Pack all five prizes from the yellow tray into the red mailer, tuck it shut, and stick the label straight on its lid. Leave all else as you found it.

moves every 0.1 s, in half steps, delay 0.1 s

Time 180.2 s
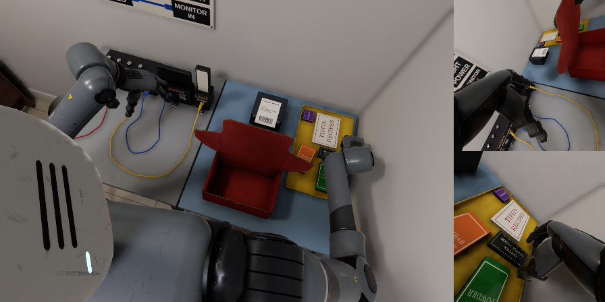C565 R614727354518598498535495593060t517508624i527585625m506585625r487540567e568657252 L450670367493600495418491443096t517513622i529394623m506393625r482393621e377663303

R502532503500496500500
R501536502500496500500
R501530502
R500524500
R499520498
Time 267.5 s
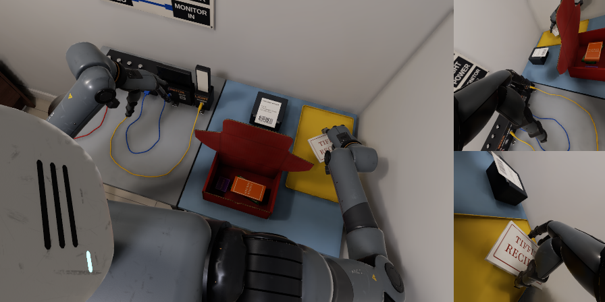C565 R604721361528594520475486596061t516494623i528599625m506545563r487542557e574648249 L450670367493600495418491444096t517513622i529394623m506393625r482393621e377663303

R493480422495524507500
R485478408493528508500
R478476394492530507500
R468474389491528505500
R459476390490524503500
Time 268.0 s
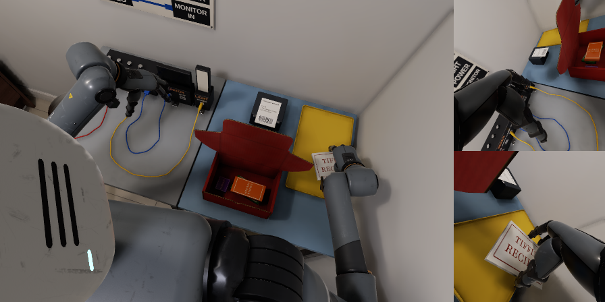C565 R600715338525596510501489599061t516494623i528599625m506545563r487542557e565651226 L450670368493600495418491443096t517513622i529394623m506393625r482393621e377663303

R451478395492520502500
R438480401492518502500
R422482417492518502500
R410484436494518501500
R398488461496520500500
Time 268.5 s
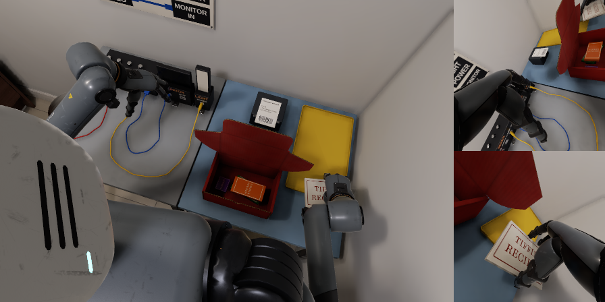C565 R585708311524597499520496598061t516494623i528599625m506545563r487542557e546649203 L450670367493600495418491444096t517513622i529394623m506393625r482393621e377663303

R393492484496520500500
R393494505496518500500
R396494519497514502500
R397494529498510501500
R400496535500504500500e472528527
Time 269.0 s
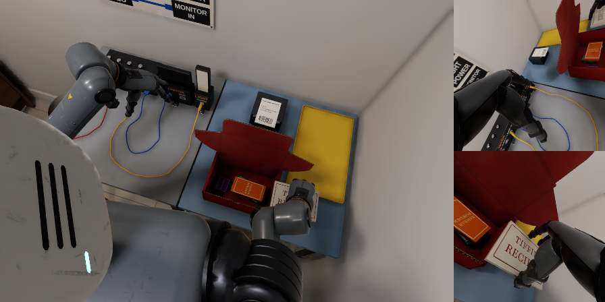C565 R557705307523597493537498593061t516494623i528599625m506545563r487542557e522656200 L450670367493600495418491443096t517513622i529394623m506393625r482393621e377663303

R401500541e495526532
R408504544e512530539
R422508545503500501500e517532543
R440512540e504528541
R457516530e496522534
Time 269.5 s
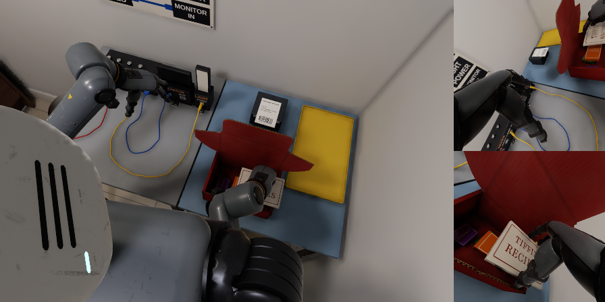C565 R532705318524597493539497592061t516494623i528599625m506545563r487542557e519664210 L450670367493600495418491443096t517513622i529394623m506393625r482393621e377663303

R473516522e507514526
R488510511e512508514
hold
hold
hold
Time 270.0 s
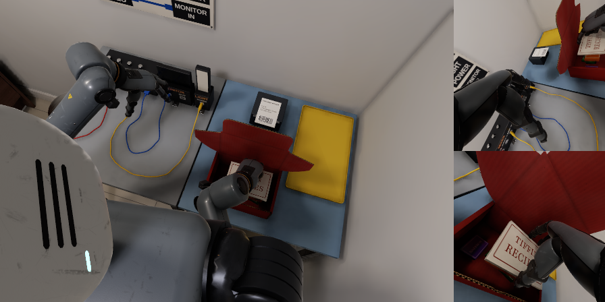C565 R526708323523597494539497592061t516494623i528599625m506545563r487542557e520667216 L450671367493600495418491443096t517513622i529394623m506393625r482393621e377663303

R500516500
R500536500
R500548500
R500552500
R500542500
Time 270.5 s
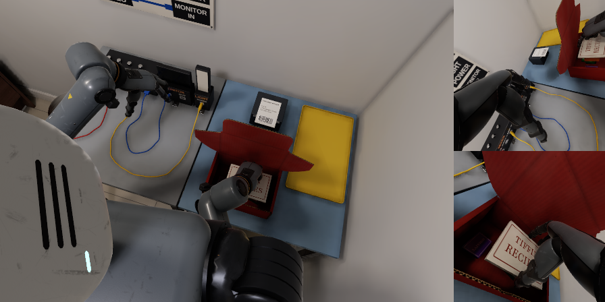C565 R526715323523597494538497592061t516494623i528599625m506545563r487542557e521667216 L450670367493600495418491443096t517513622i529394623m506393625r482393621e377663303

R500530500
R500520500
R500514500
R500508500
hold
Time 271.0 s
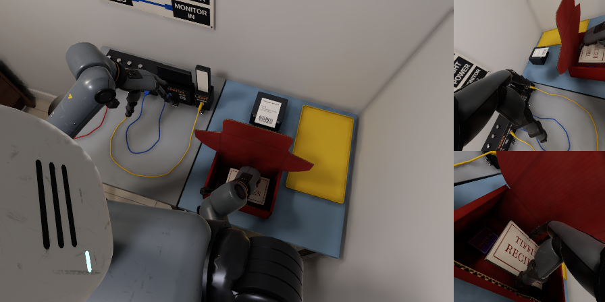C565 R526723323523597494538497592061t516494623i528599625m506545563r487542557e521668216 L450670367493600495418491443096t517513622i529394623m506393625r482393621e377663303

hold
Rt502510502i499491502
Rt500499500i500499500
Ri500501500
Rt500499500i500501500
Rt500499500i500502500
Rt500498500i500502500
R500498500t501496499i500503499m500499504r500499504
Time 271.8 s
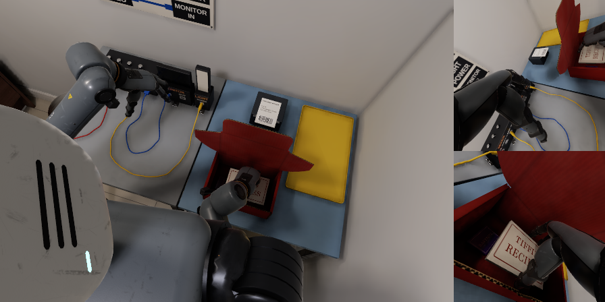C565 R526723323523597494538497592066t515492623i529602624m506545563r487542557e521668216 L450670367493600495418491443096t517513622i529394623m506393625r482393621e377663303

Rm500498507r500498506
Ri500499500m500499508r500498506
Rt501500500i500501500m500500506r500499505
Rm500501505r500500504
Ri501504499
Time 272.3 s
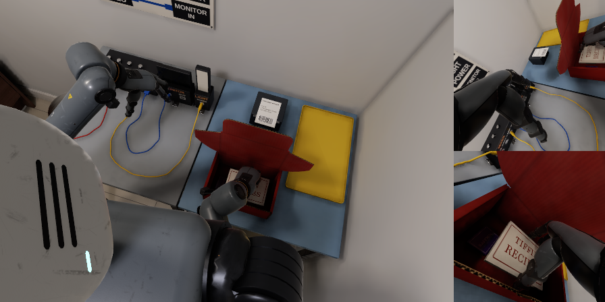C565 R526723323523597494538497592068t516488622i529601625m506543571r487540564e521667216 L450670367493600495418491443096t517513622i529394623m506393625r482393621e377663303

Ri500502499m500500502
Rr500500501
hold
hold
hold
hold
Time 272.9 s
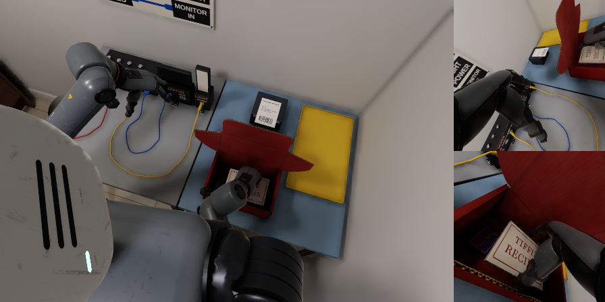C565 R526723323523597494538497592069t517488622i529604624m506544575r487540567e521668216 L450670367493600495418491443096t517513622i529394623m506393625r482393621e377663303

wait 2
R500488500
R500470500
R501452497
R501436497
R507432484
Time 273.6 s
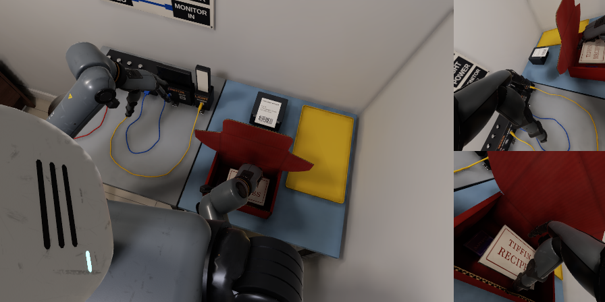C565 R526715323523597494538497592069t517488622i529604624m506544575r487540567e520667215 L450670367493600495418491443096t517513622i529394623m506393625r482393621e377663303

R517442461e514474463
R518462458e516472459
R511482478
hold
hold
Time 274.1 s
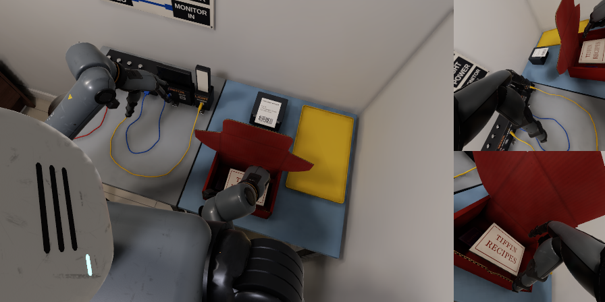C565 R529704316523597494538496592069t517488622i529604624m506544575r487540567e522663209 L450670367493600495418491443096t517513622i529394623m506393625r482393621e377663303

hold
hold
hold
hold
hold
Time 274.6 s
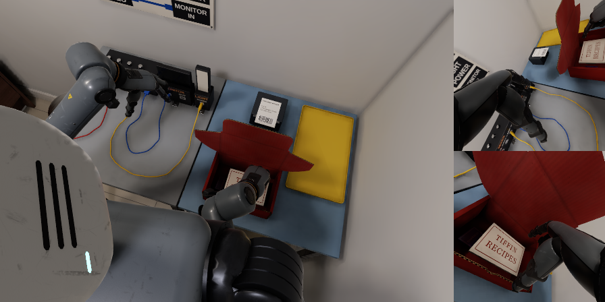C565 R529705317523597494538497592069t517488622i529604624m506544575r487540567e522663209 L450670367493600495418491443096t517513622i529394623m506393625r482393621e377663303

R500500500
hold
hold
B493500495
B479500484
B464501469
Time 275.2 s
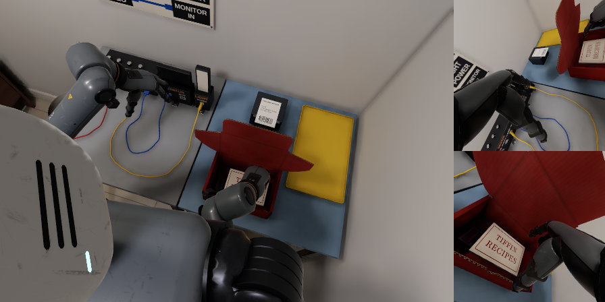C565 R529705315523597493539497592069t517488622i529604624m506544575r487540567e521663204 L451671366493600495418491444096t517513622i529394623m506393625r482393621e377663300

R499496487 L501492486 B453502458
B449502456
B453502462
L498502505 B464501470
B479501483
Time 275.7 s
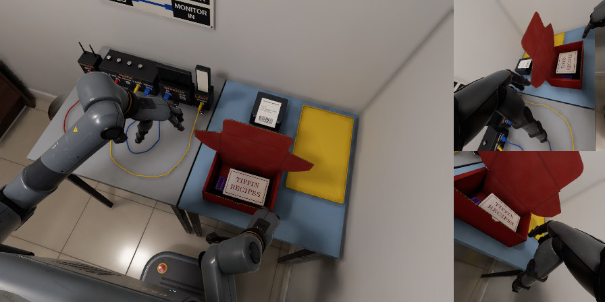C565 R533704282522597491550496586069t517488622i529604624m506544575r487540567e512662177 L462670342492600497411492455096t517513622i529394623m506393625r482393621e381663290

R500502512 L498506513
hold
hold
hold
hold
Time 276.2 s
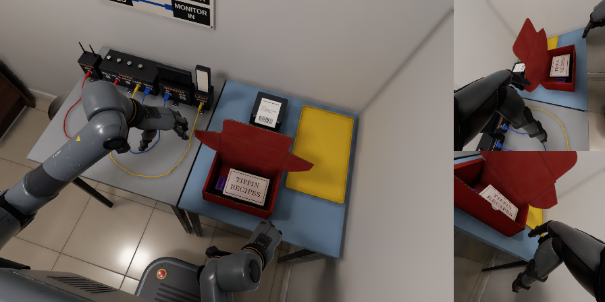C565 R533705276522597490553497585069t517488622i529604624m506544575r487540567e509663170 L464671339492600496410491458096t517513622i529394623m506393625r482393621e381663287

hold
hold
L502502503
hold
hold
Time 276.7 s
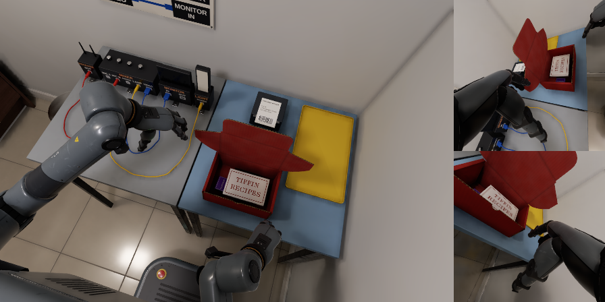C565 R533705276522597490553497585069t517488622i529604624m506544575r487540567e509663170 L463670339492600496410491457096t517513622i529394623m506393625r482393621e381663287

hold
Rm500500501
Ri500501500m500502513r500499506
Rt500499500i500502500m500513534r500503528
Rm500543546r498531550
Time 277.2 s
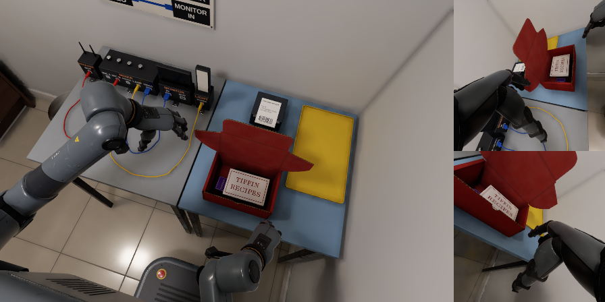C565 R533705276522597490553497585069t517488622i529604624m506544578r487540568e509663170 L463670339492600496410491457096t517513622i529394623m506393625r482393621e381663287

Rm500554534r496559546
Rm500546515r495557525
Rm500526501r497538504
Rm500512499r498517498
Ri500499500m500501499r499505498 Lm500501500r500501500
